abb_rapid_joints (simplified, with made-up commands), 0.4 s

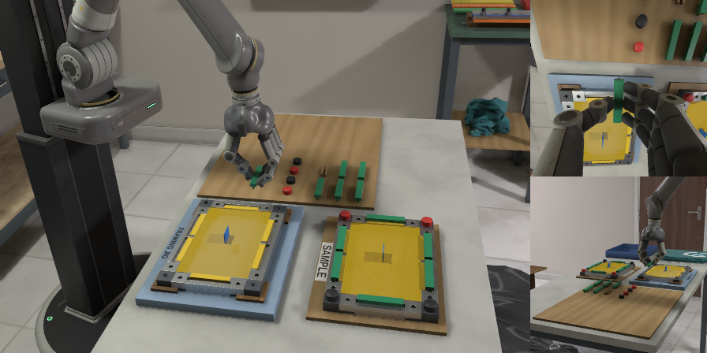R joints -1 24 -7 113 -6 47 -39, 566 -34 126, 6 2 -100, 96 28 7, 11, tips 0 -19 175, 30 16 178, 0 16 178, -30 16 178. Torso joints 735. Camera 1164 -1023 782, -43 75 -50, 88 48 -5
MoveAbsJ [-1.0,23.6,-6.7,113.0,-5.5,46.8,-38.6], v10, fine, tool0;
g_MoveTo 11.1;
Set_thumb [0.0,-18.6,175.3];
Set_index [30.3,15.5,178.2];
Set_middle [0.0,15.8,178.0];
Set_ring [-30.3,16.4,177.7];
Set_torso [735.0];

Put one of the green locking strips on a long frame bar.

MoveAbsJ [9.6,23.4,-9.5,114.0,-3.1,46.9,-53.6], v300, fine, tool0;
g_MoveTo 0.0;
Set_thumb [0.0,-8.6,171.7];
Set_index [30.3,9.7,176.3];
Set_middle [0.0,9.2,175.9];
Set_ring [-30.3,11.4,175.9];
